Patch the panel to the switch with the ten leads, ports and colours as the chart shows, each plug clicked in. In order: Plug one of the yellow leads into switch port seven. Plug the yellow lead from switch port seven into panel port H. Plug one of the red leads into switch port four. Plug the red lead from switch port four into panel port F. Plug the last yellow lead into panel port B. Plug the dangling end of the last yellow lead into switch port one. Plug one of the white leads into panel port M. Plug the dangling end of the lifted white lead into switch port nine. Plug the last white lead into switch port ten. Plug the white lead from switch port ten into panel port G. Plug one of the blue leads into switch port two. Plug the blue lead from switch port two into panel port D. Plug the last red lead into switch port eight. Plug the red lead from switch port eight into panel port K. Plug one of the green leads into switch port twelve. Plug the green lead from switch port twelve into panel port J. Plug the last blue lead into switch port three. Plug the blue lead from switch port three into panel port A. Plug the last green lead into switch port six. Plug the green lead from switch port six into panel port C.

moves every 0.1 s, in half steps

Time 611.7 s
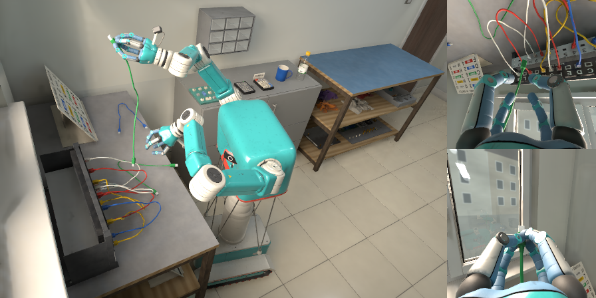C541 R431619505404472496478568570003t500499620i507500623m500516622r485500622e496657574 L459721495430571497553550431036t500525623i525500623m500475624r475500623e515692427

hold
hold
hold
hold
hold
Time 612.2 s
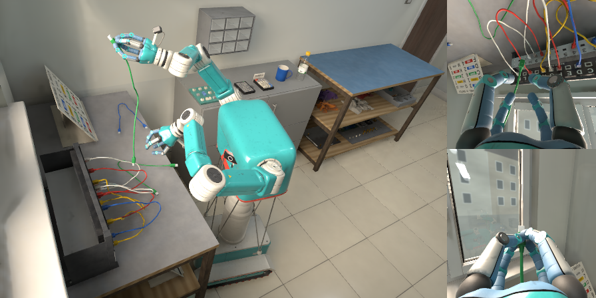C541 R431619505404472496478568570003t500499620i507500623m500516622r485500622e496657574 L459721495430571497553550431036t500525623i525500623m500475624r475500623e515692427

hold
hold
hold
hold
hold
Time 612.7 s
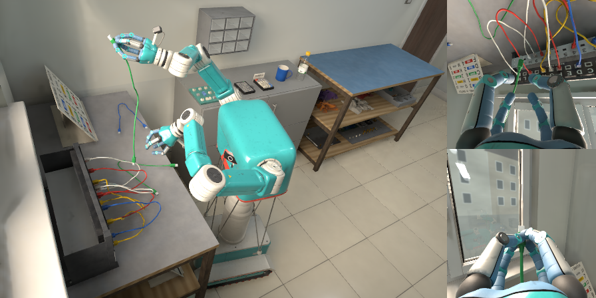C541 R431619505404472496478568570003t500499620i507500623m500516622r485500622e496657574 L459721495430571497553550431036t500525623i525500623m500475624r475500623e515692427

hold
hold
hold
hold
hold
